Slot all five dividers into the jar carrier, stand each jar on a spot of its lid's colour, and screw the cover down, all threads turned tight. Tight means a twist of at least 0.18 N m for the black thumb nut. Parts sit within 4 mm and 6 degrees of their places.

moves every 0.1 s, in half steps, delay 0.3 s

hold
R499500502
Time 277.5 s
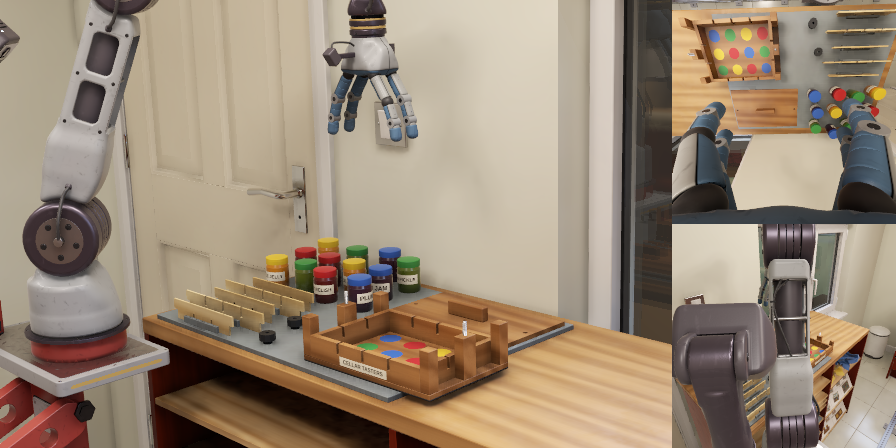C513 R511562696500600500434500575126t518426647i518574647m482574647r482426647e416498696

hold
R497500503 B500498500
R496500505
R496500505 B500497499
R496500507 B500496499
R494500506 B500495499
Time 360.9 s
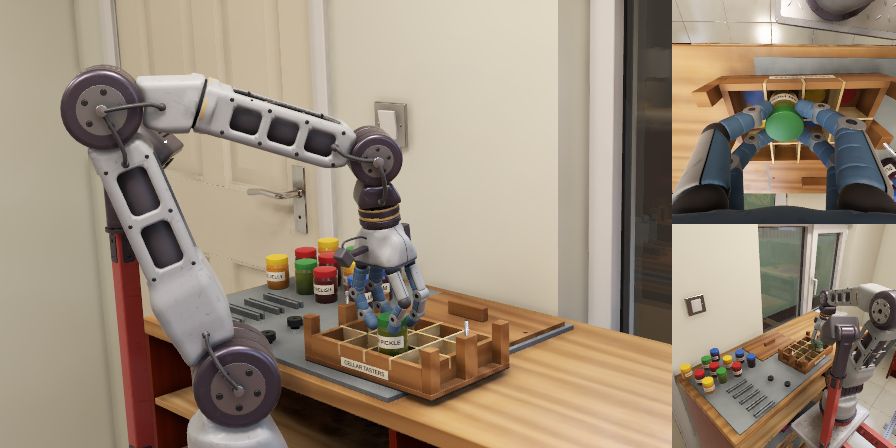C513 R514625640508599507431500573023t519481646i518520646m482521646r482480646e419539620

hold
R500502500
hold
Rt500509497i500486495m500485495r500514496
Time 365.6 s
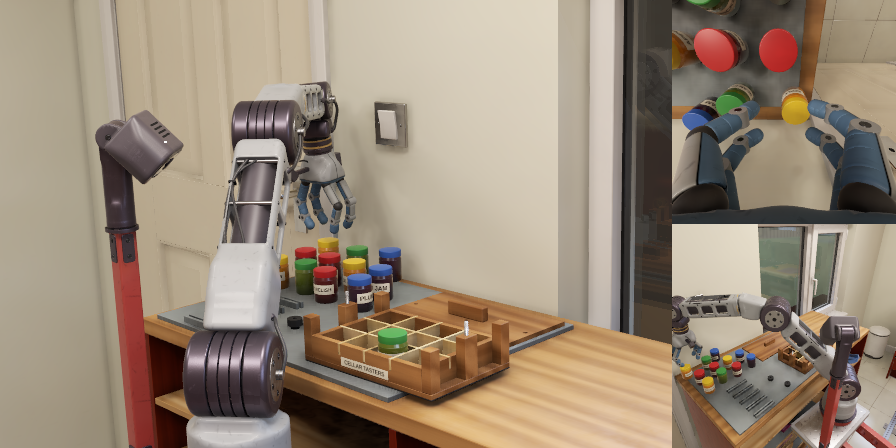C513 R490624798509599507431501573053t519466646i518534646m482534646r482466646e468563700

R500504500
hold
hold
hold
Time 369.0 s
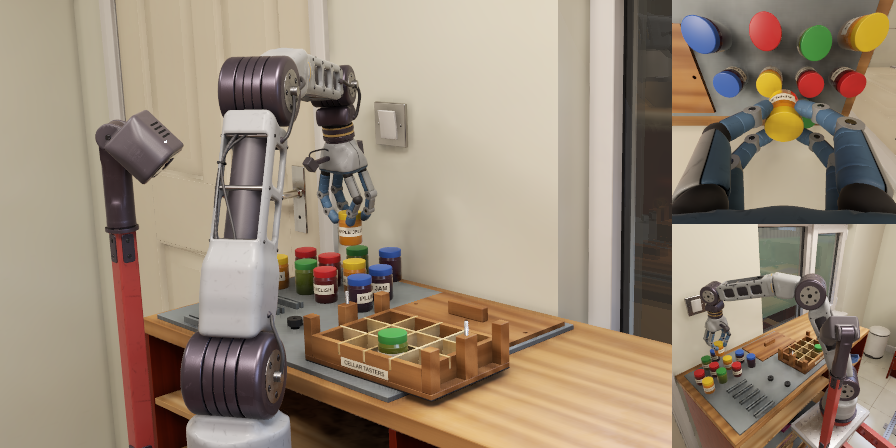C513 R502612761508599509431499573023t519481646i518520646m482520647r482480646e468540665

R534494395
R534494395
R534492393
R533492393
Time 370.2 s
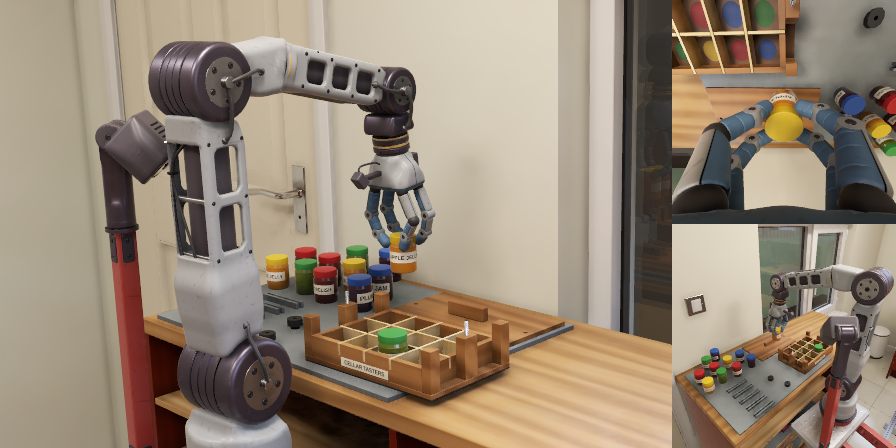C513 R523608692508599508431500573023t519481646i518520646m482520647r482480646e451533621

R529508411
R523518430497500501500
R516526451
R511524474
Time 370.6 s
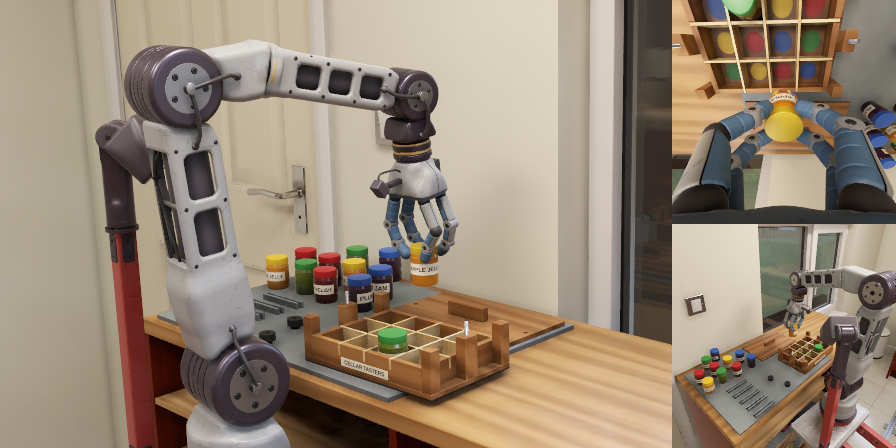C513 R529607673508599509431499573023t519481646i518520646m482520647r482480646e442534618

R506518489
R503510497
hold
R500500500
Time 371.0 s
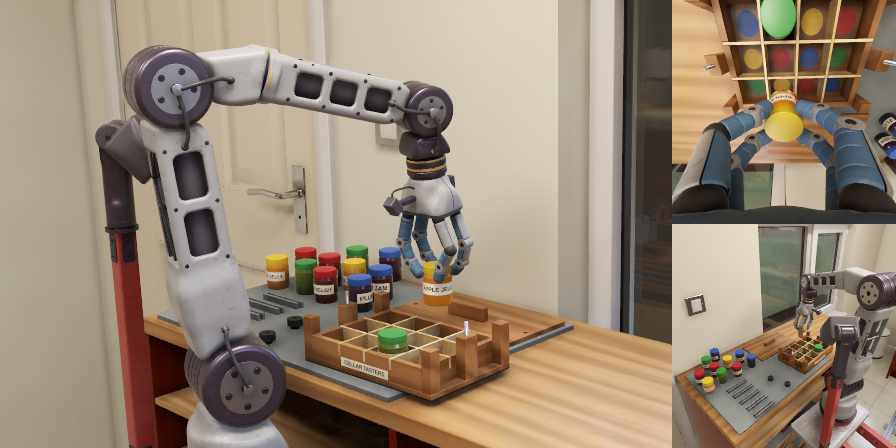C513 R533612659508599508431499573023t519481646i518520646m482520647r482480646e441534620

hold
hold
R501516503
R501536503
R502552501
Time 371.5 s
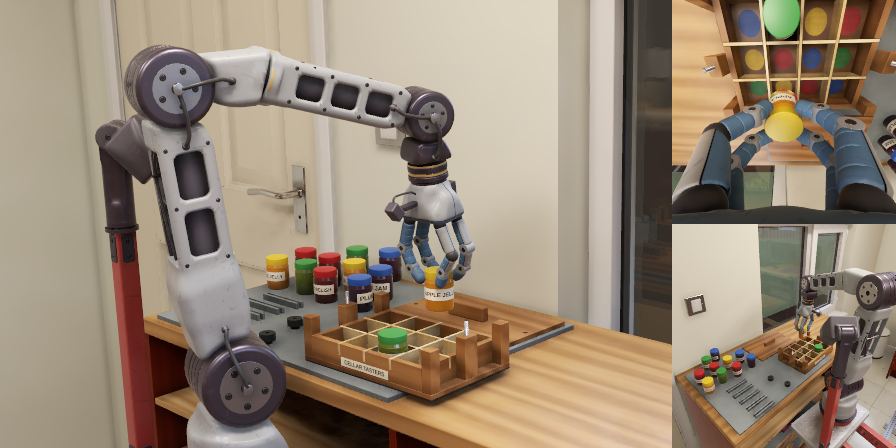C513 R534613658508599508431500573023t519481646i518520646m482520647r482480646e441534621

R500558500
R500556500
R500548500
R500536500
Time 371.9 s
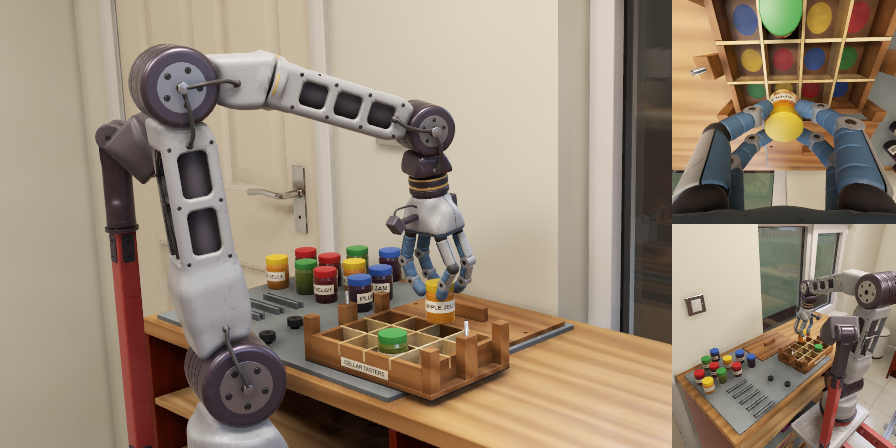C513 R534620658508599508431500573023t519481646i518520646m482520647r482480646e443533621

R500522500
R500510500
hold
Rm501479492r501520493
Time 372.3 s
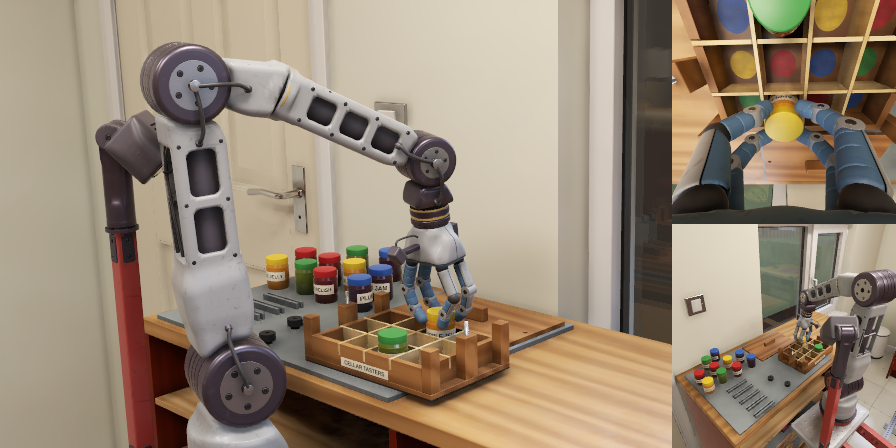C513 R534631659508599508431500573023t519481646i518520646m482520647r482480646e447533623

hold
Rt499510496i500486495m500484495r500515495
Rt500503499i500495499m500494499r500505499
R500500500t500499500i500501500m500501500r500499500
hold
R500500500i500501500
Rt500499500m500500499r500499500
R499498502t500497500i500503500m500502500r500497500
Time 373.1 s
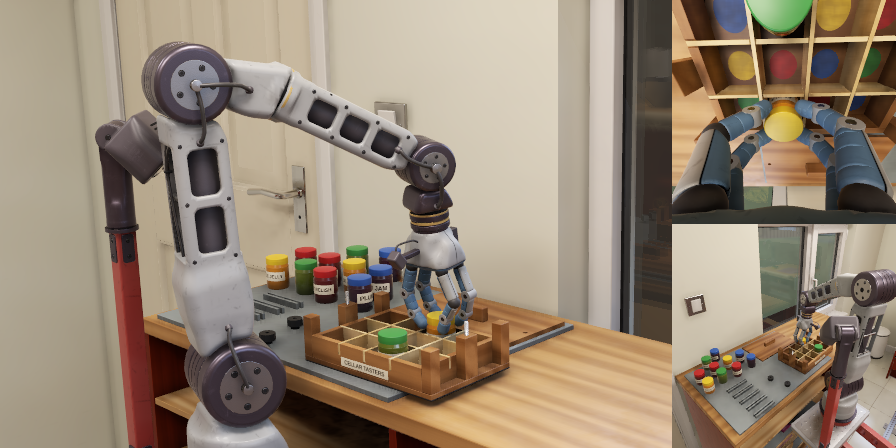C513 R534632658508599508431500573024t519480646i518520646m482521647r482479647e447533623

Rt500493500i500507500m500507500r500493500
R500492500t499488500i500512500m500511500r500489500
R500472500t499489500m500510500r500490500
R498452508500502500500t499494500r500494500
R489450541500506500500
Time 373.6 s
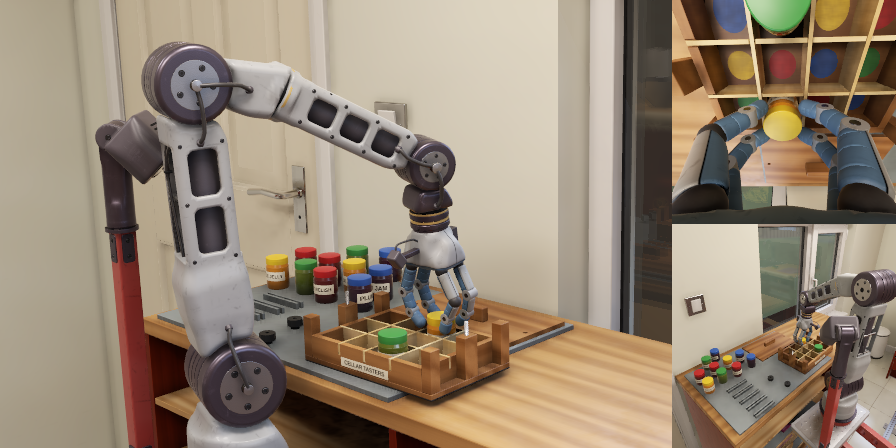C513 R534632659508599508431500573036t519474647i518526646m482526647r482474647e447533623

R482458574500512500500
R477474596500514500500
R476490601502516501500
R474500605502516501500
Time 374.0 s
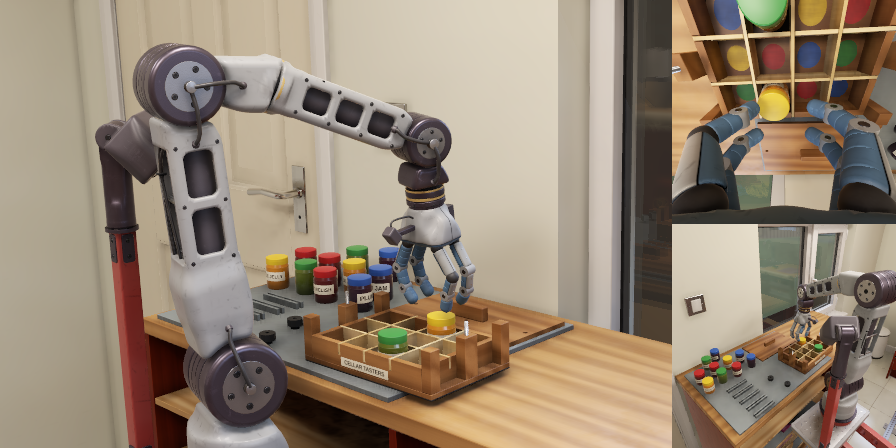C513 R532622664508599507434500575052t518466647i518534646m482534647r482466647e445533621

R473500605502516501500
R473502605502516501500
R475502603502516501500
R474502605502514501500
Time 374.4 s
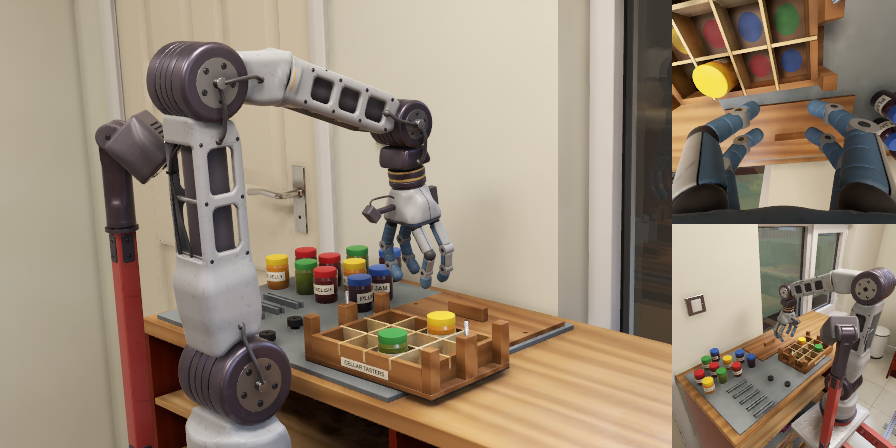C513 R528620683509599506442500581052t518466647i518534646m482534647r482466647e451533622

R474500605502514501500
R475500603502516501500
R475502603502516501500
R475502603502516501500
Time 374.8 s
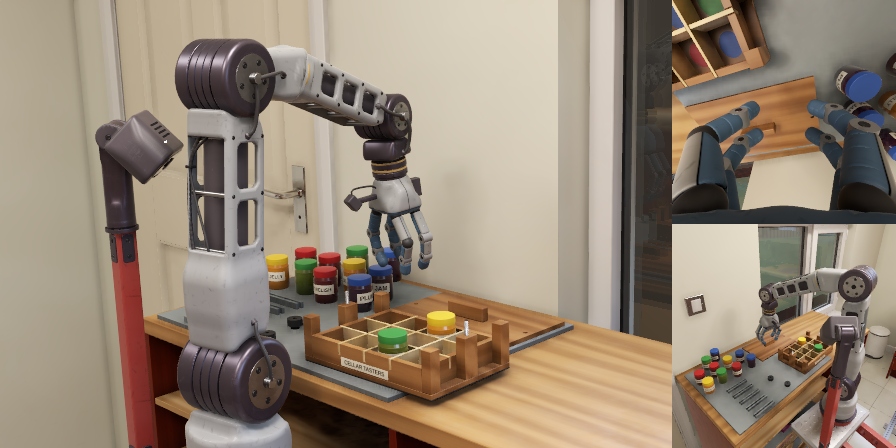C513 R521620708510599505453501588052t518466647i518534646m482534647r482466647e459533630

R474500605502516501500
R473500605502516501500
R473502605503516499500
R475502603503514499500
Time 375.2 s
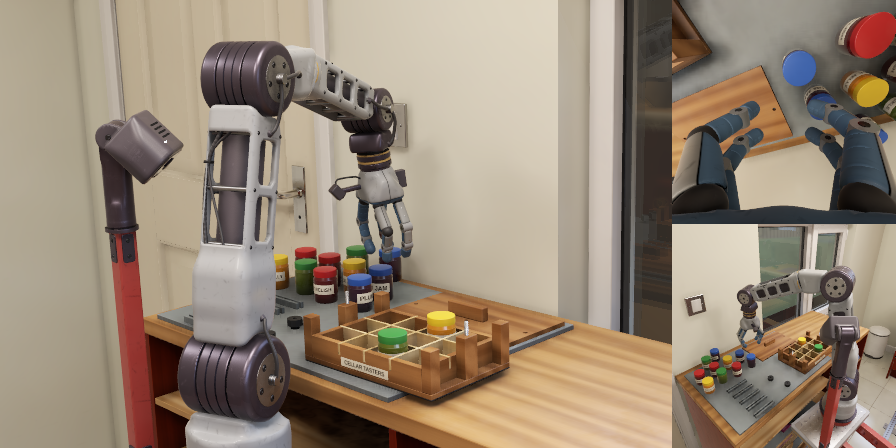C513 R516620731511599503464501593052t518466647i518534646m482534647r482466647e466535645

R475500603502514501500
R475502603502516501500
R474504601500516500500
R476510593500514500500
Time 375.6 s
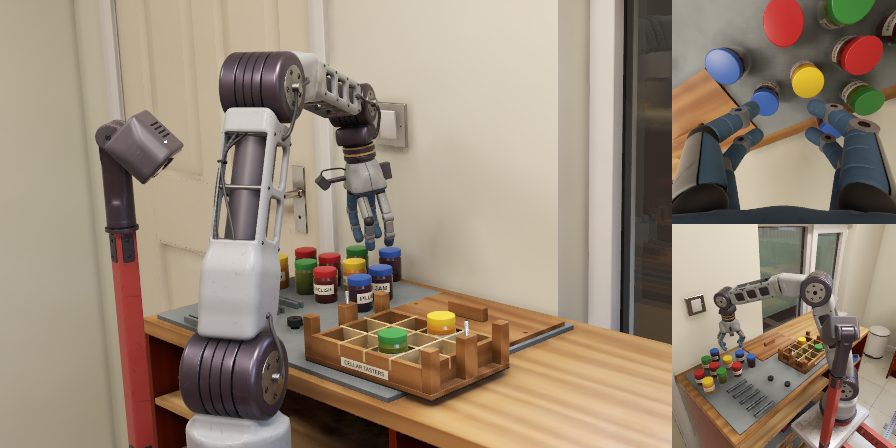C513 R511620753512599503475500597052t518466647i518534646m482534647r482466647e470539662

R479516584502512501500
R484524564502510501500
R490528543
R495526523501502498500
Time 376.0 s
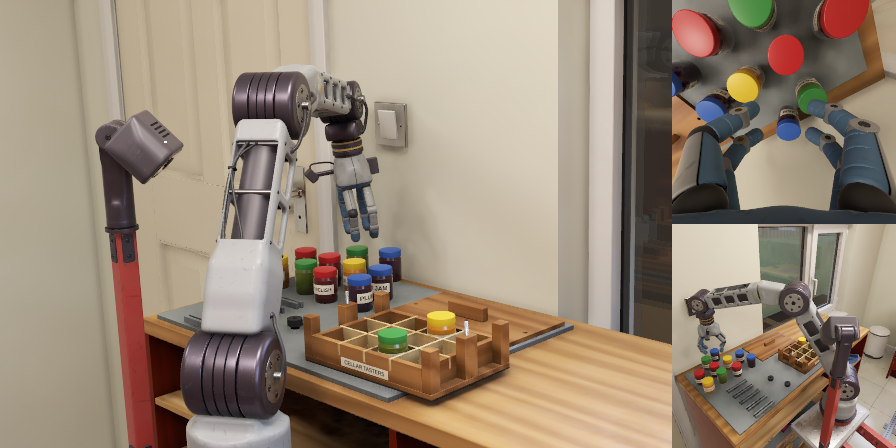C513 R505622774512599501486501599052t518466647i518534646m482534647r482466647e472549680

R497520510
R499510502502502501500
hold
hold
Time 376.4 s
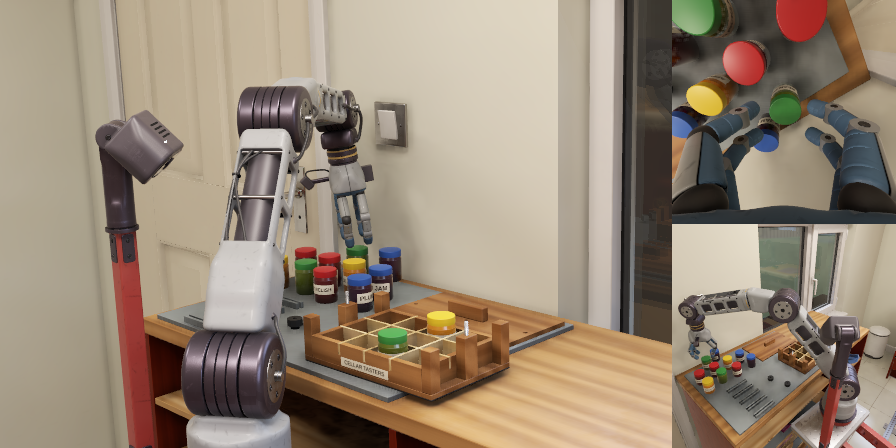C513 R503627782513599501490501599052t518466647i518534646m482534647r482466647e472555690

hold
hold
R500512500t500503500i500497500m500496500r500504500
R499522502t500505500i500495500m500495500r500505500
R501528503t500505500m500495500r500505500
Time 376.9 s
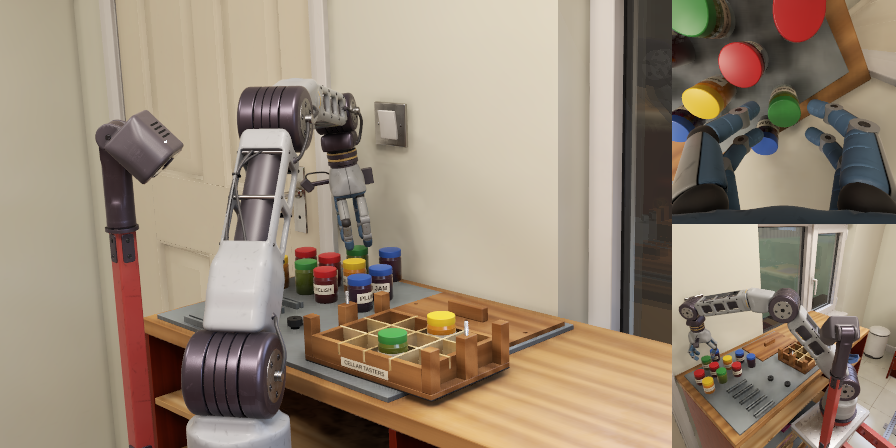C513 R503628782512599501490500600052t518466647i518534646m482534647r482466647e472555690

R500526500t500505500i500495500m500495500r500505500
R500518500t500505500i500495500m500495500r500505500
R500508500t500505500m500495500r500505500
R500504500t500505500i500496500m500495500r500505500
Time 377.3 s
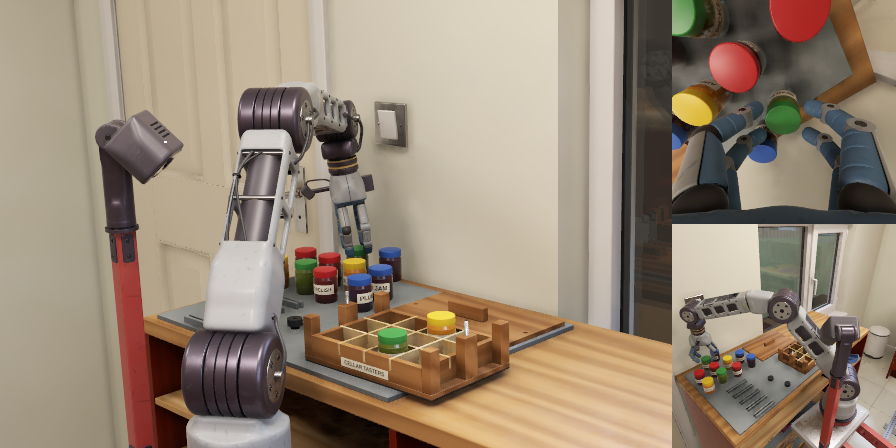C513 R503632783512599501490500600045t518470647i518530646m482530647r482470647e472556691

Rt500505500i500496500m500495500r500505500
Rt500505500i500496500m500495500r500505500
Rt501500500i500496500m500495500r500505500
Rt500499500i500496500m500500499r500501500
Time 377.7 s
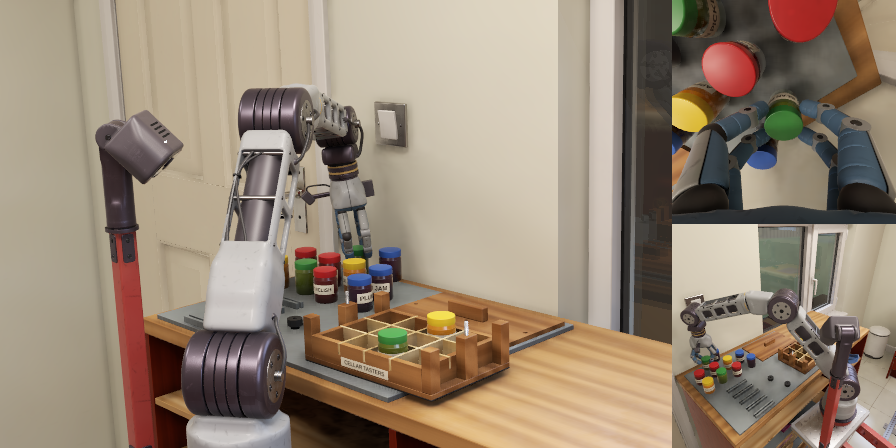C513 R503634782512599501490500600032t518477647i518525646m482523647r482476647e472556691

Rt500505499i500496499m500495498r500505498
Rt500510497i500490497m500488496r500512496
Rt500512496i500486495m500484495r500516494
R500496500i500485495m500484495
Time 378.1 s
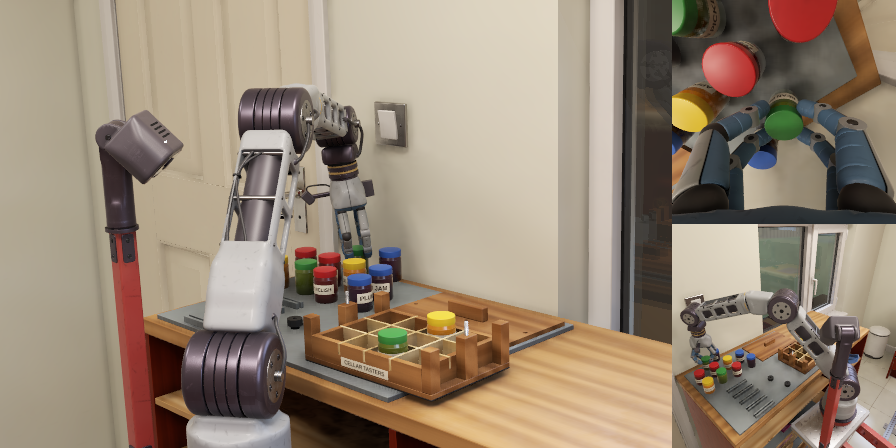C513 R503634782512599501490500600029t519477647i518522647m482522647r482478647e472556691

R500480500
R501458498i500485495m500484495r500515495
R504428489500502500500t500510497
R509410471500504500500t500511496i500484494m500483494r500516494
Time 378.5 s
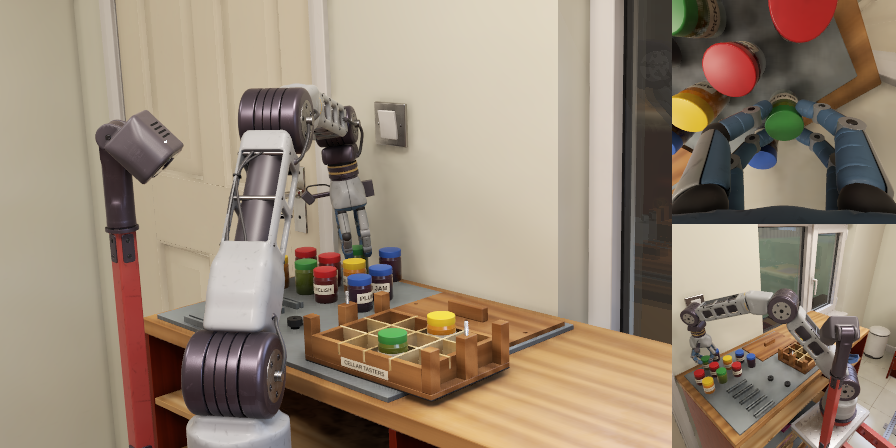C513 R503634782512599501490500600025t519480646i518521646m482520646r482481646e472556691

R517418442500510500500t499513495i500482493m500481493r500518493
R525442418500516500500i500481493m500480492r500519493
R530464400500520500500
R532478395498522499500
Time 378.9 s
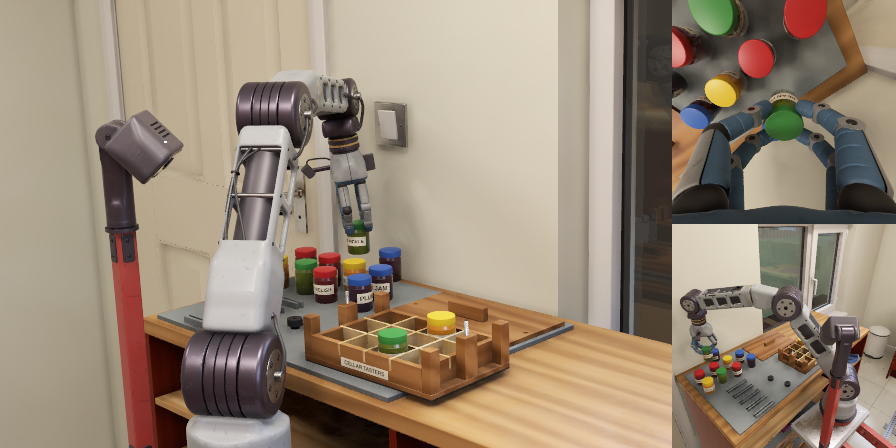C513 R505618778512599502492499600024t519480646i518521646m482520646r482481646e472553687

R533488393497522501500
R533492393499522502500
R533494393500522500500
R533496393498522499500
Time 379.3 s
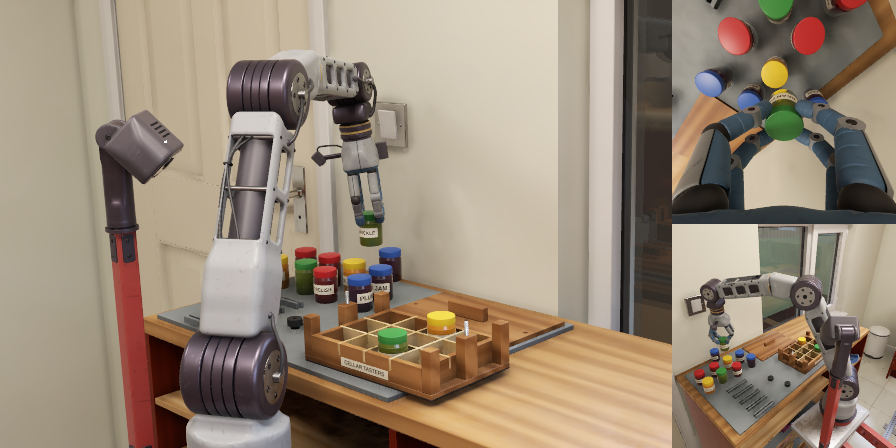C513 R511612757512599499507500600024t519480646i518520646m482520646r482481646e471543670

R533496393498520499500
R533496391498520499500
R531496392500522500500
R533496393500522500500
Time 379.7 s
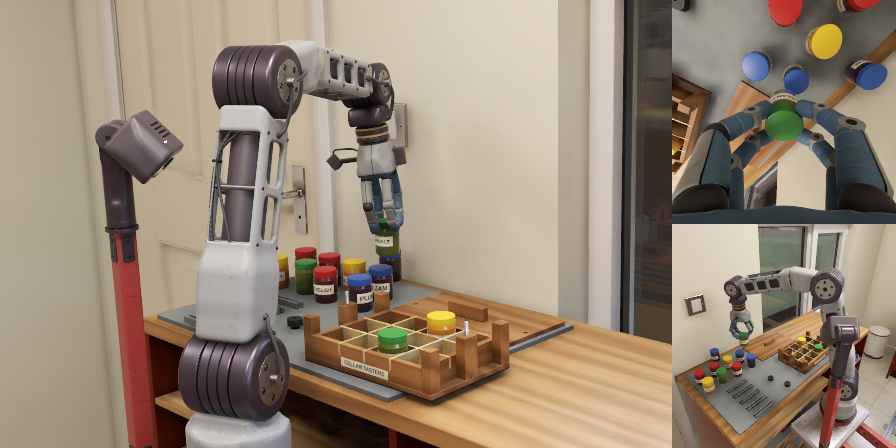C513 R518611734511599498523500597024t519480646i518520646m482520646r482481646e469537653

R533496393498522499500
R533496393497522501500
R533496393497522501500
R533496393498520499500
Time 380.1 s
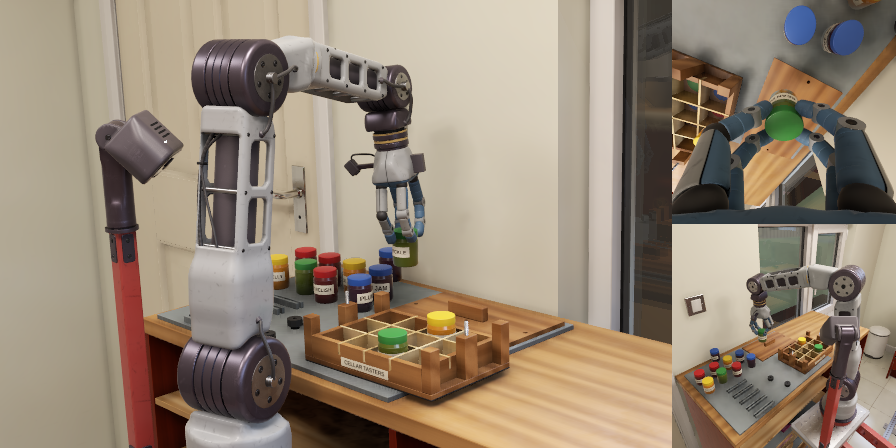C513 R524610713511599497536499593024t519480646i518520646m482520646r482481646e464533638

R533496393498520499500
R533496393498522499500
R533496393498522499500
R533496393498522499500
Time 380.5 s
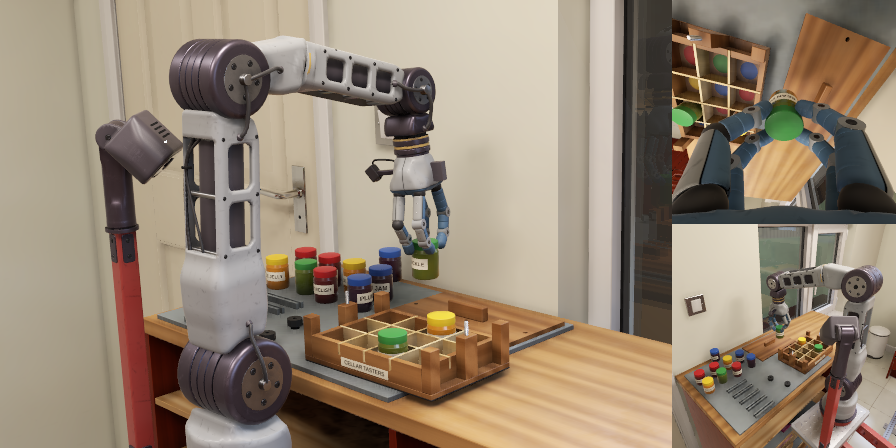C513 R532609687510599495552500585024t519480646i518520646m482520646r482481646e458532628

R531498399498520499500
R530504409498518499500
R523512428498514499500
R517518447498510499500
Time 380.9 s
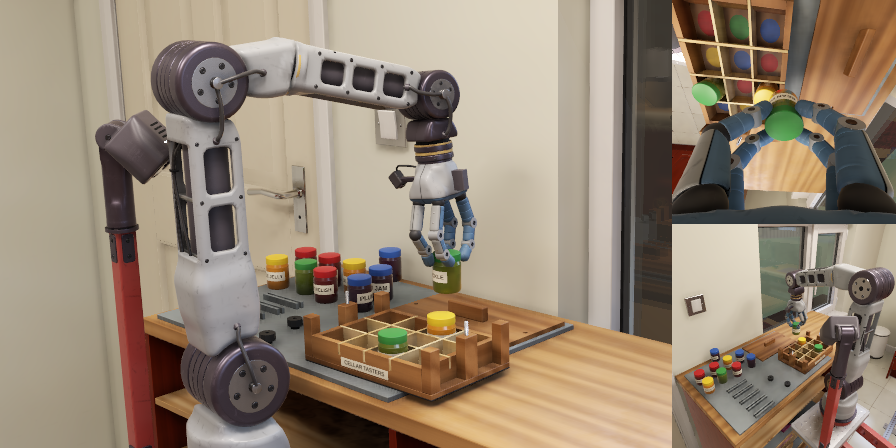C513 R538609667508599493564500577024t519480646i518520646m482520646r482481646e451533623

R512520470498506499500
R506516487
R501510496
hold
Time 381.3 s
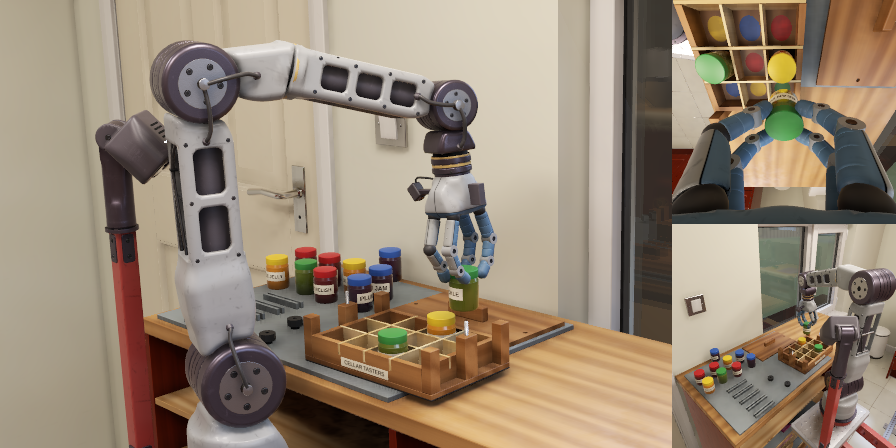C513 R543612650508599492572500569024t519480646i518520646m482519646r482481646e449533624

hold
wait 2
R500516500
R500536500
R502552501
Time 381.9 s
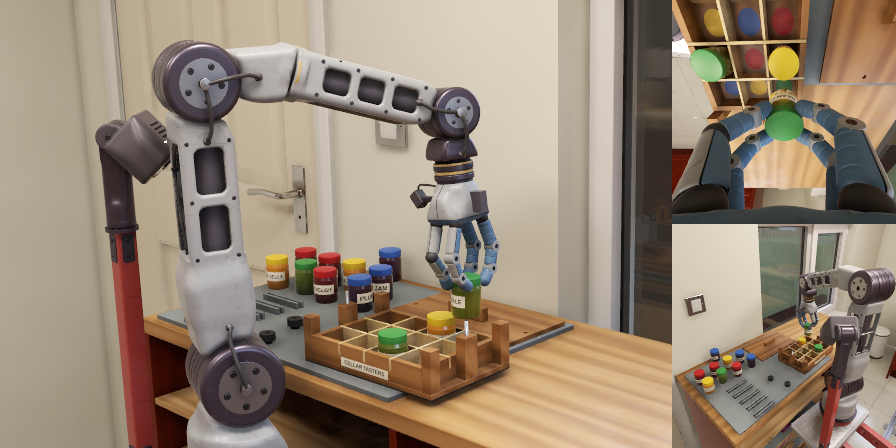C513 R543614649508599492573500569024t519480646i518520646m482520646r482481646e450533624

R500556500
R500556500
R500548500
R500534500
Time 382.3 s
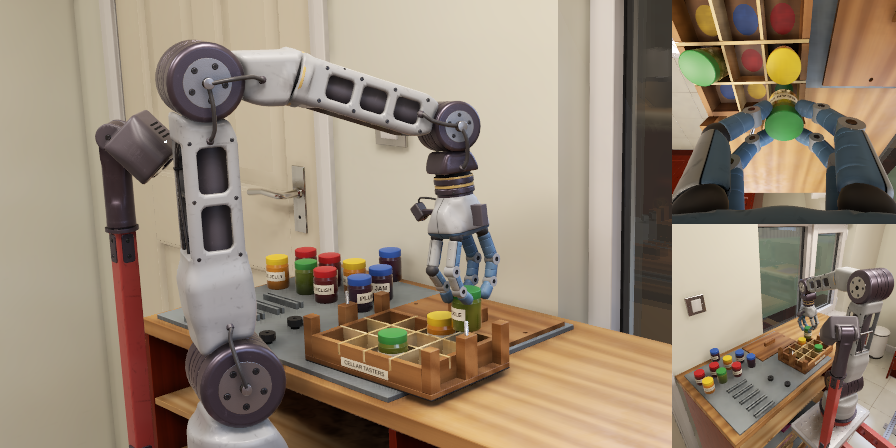C513 R543620649508599492573500569024t519480646i518520646m482520646r482481646e452532625

R498522499
R500510500
hold
hold
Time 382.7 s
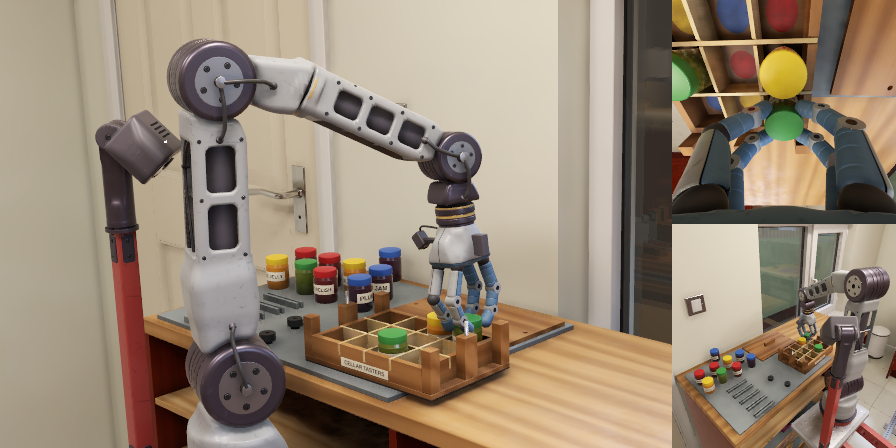C513 R543631649508599491573500569024t519480646i518520646m482520646r482481646e455532626

hold
Rt500507498i500491497m500490497r500509497
R500500500t500499500i500499500m500499500r500501500
Ri500501500m500501500r500499500
R500500500
R500498500t500500499i500501500m500501500
Rt500499500i500501500r500499500
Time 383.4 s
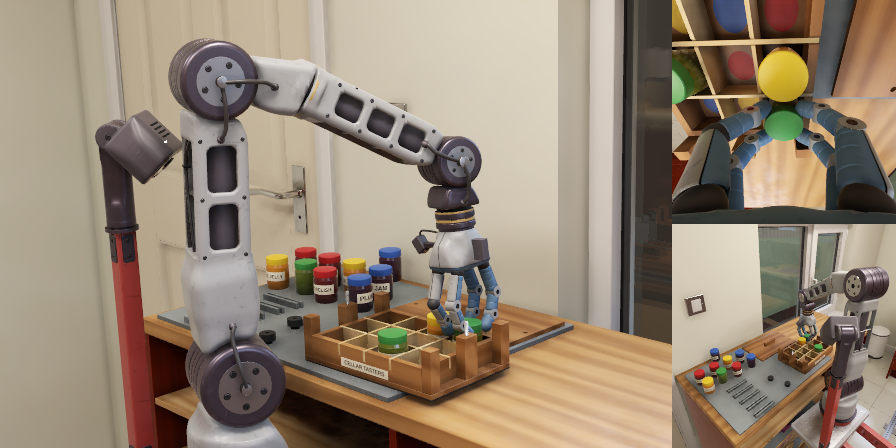C513 R543632649508599492573500569026t519479647i518521646m482520646r482479647e455532626

R500498500t500495500i500505500m500505500r500495500
R499494502t499490500i500510500m500510500r500490500
R498472506500498500500t499488500i500512500m500513500r500487500
R497450516500496500500t500493500i500508500m500509500r500491500
R493440542500486500500i500503500m500504500r500496500
R486442569500476500500
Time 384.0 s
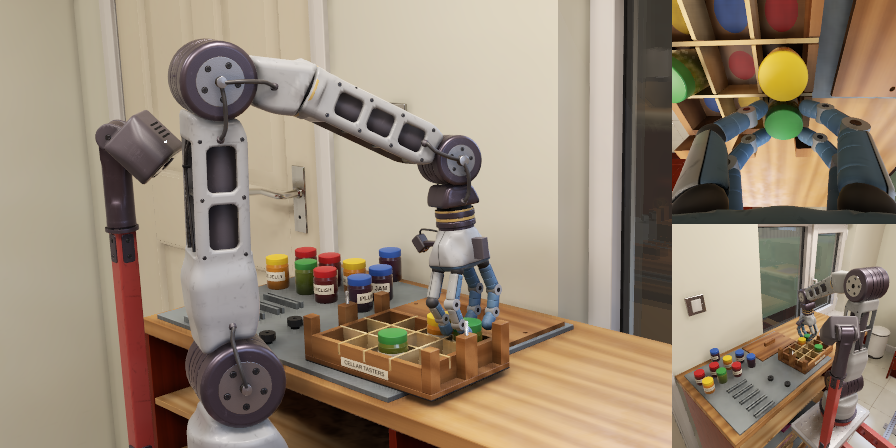C513 R543631649508599492573500569038t519473646i518527646m482526646r482474647e455532626

R482458589500470500500
R480476601500468500500
R481494605501466498500
R480500607501466498500
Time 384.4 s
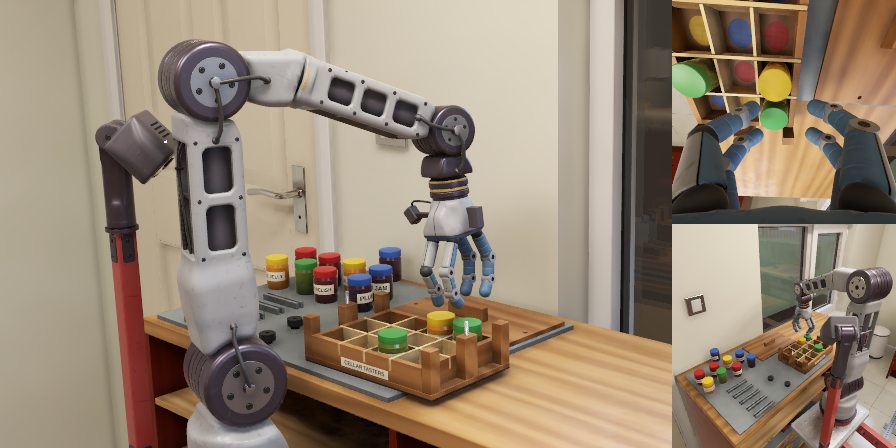C513 R541619658509599492565500576052t519466646i518534646m482534646r482466647e452532624

R480506607500466500500
R480506607500464500500
R481506605501464498500
R481504605503464499500
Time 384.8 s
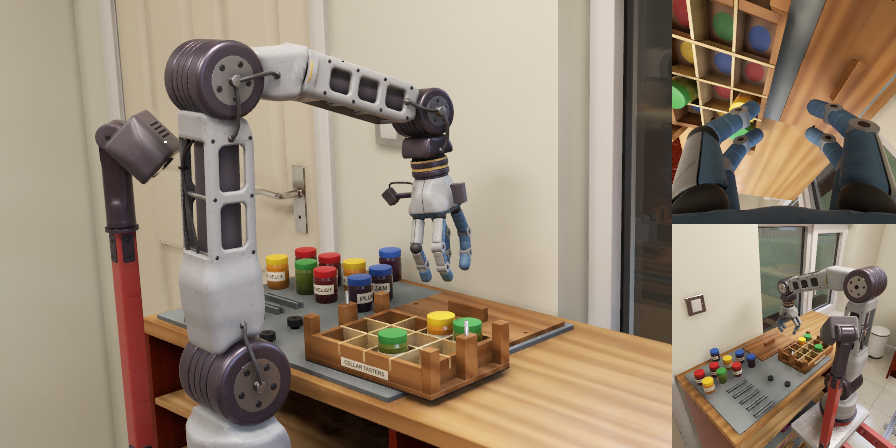C513 R537616680512599494545500589052t519466646i518534646m482534647r482466647e457532627

R480504607502464501500
R478504606500466500500
R478506606501466498500
R481504605503466499500
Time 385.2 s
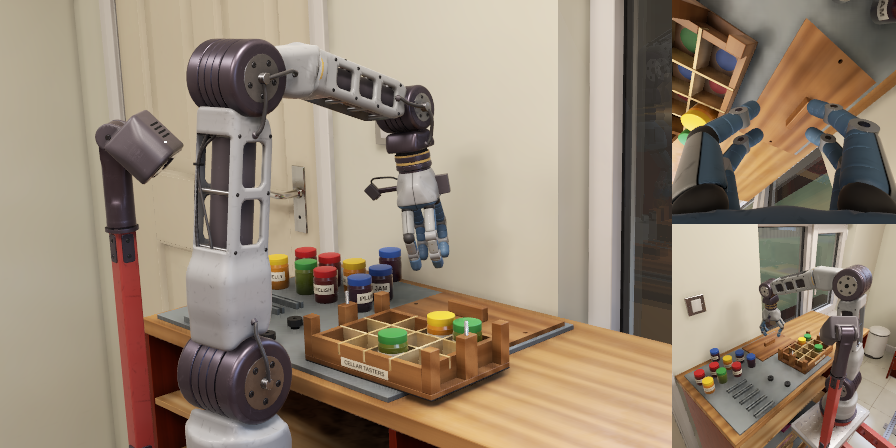C513 R533617702514599497520501598052t519466646i518534646m482534647r482466647e464533635

R481504605503464499500
R481504605503464499500
R480506607503466499500
R481506605503466499500
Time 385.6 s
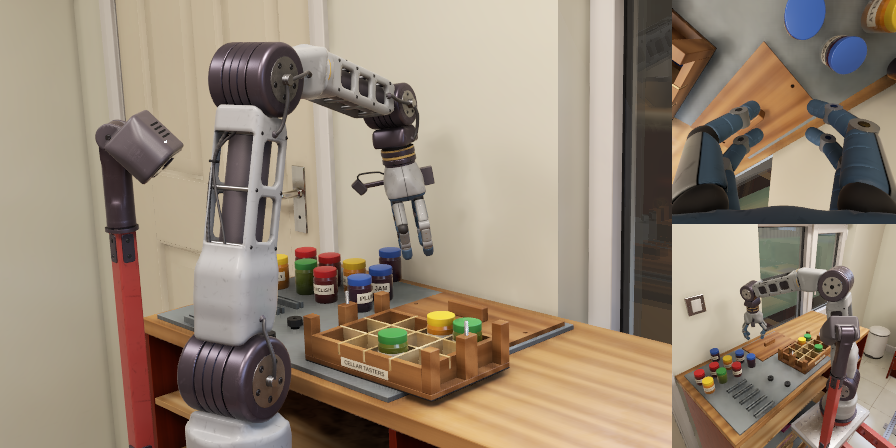C513 R529618725515599500495501600052t519466646i518534646m482534647r482466647e469535647

R479506605501464498500
R479506603501466498500
R481514597503468499500
R485518586503472499500
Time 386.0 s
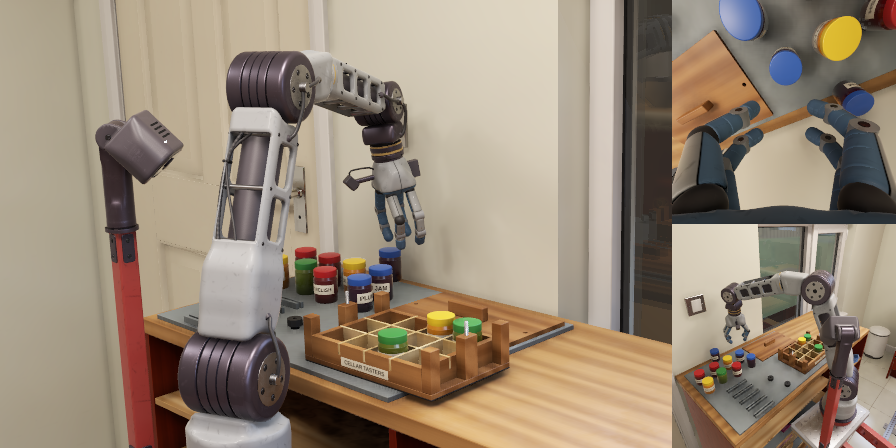C513 R525619748515599505469500595052t519466646i518534646m482534647r482466647e473540662

R487526565502478501500
R490530545502484501500
R496526524
R499520508
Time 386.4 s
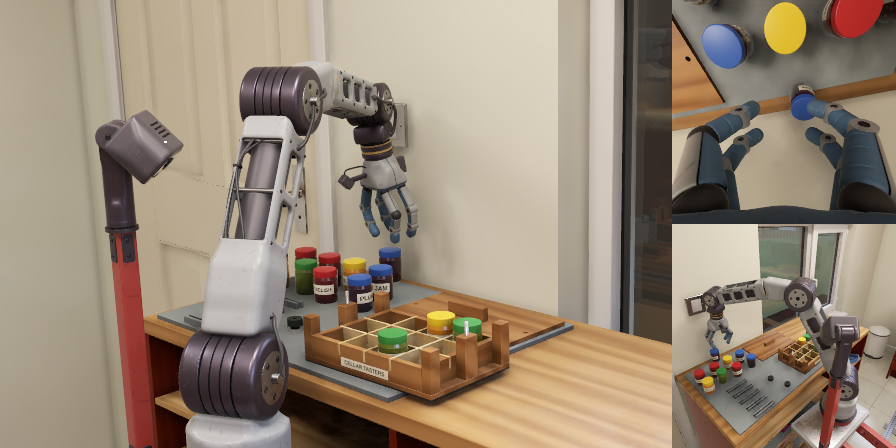C513 R521622769515599508448501585052t519466646i518534646m482534647r482466647e476547677

R501512503
R500504500
hold
hold
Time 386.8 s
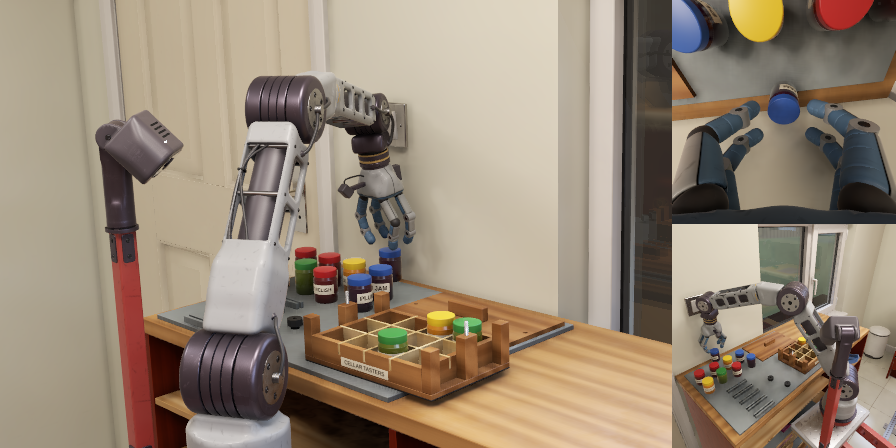C513 R519627775514599510442500581052t519466646i518534646m482534647r482466647e477551682

hold
R500510500t500501500i500499500m500498500r500502500
R500522500t500505500i500495500m500495500r500505500
R500528500
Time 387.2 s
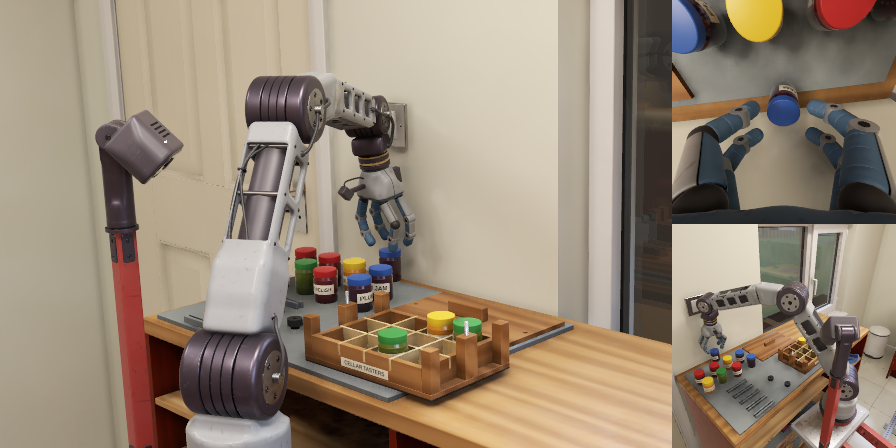C513 R519628776514599510442500581052t519466646i518534646m482534647r482466647e477550682

R500526500t500505500i500495500m500495500r500505500
R500518500t500505500i500495500m500495500r500505500
R500508500t500505500i500495500m500495500r500505500
Rt500505500i500496500m500495500r500505500
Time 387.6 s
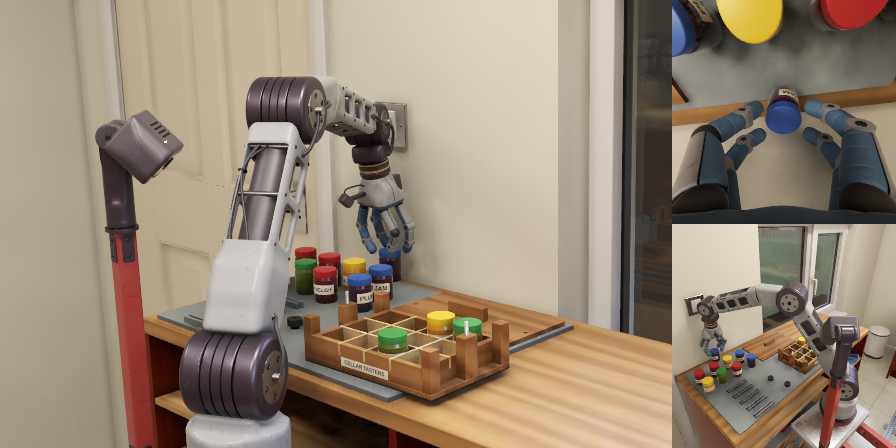C513 R519632775514599510442500581043t519470646i518530646m482530647r482470647e477551682

R500502500t500505500i500496500m500495500r500505500
Rt500504500i500496500m500495500r500505500
Rt500505500i500496500m500495500r500505500
Rt500499500i500496500m500500499r500500499
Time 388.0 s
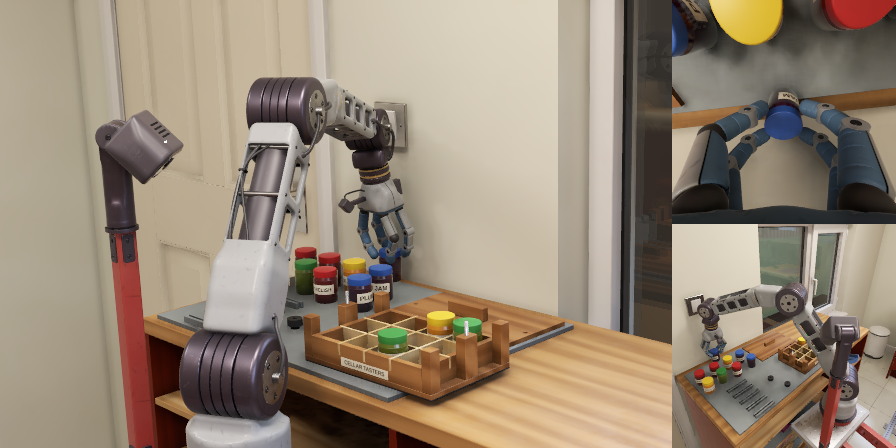C513 R519634775514598510442500581032t519477646i518525646m482524647r482476647e477551683

Ri500499500m500500499
Rt500506498i500493498m500491497r500509497
Rt500512496i500487495m500484495r500517495
Rt500516495i500481493m500479493r500522493
hold
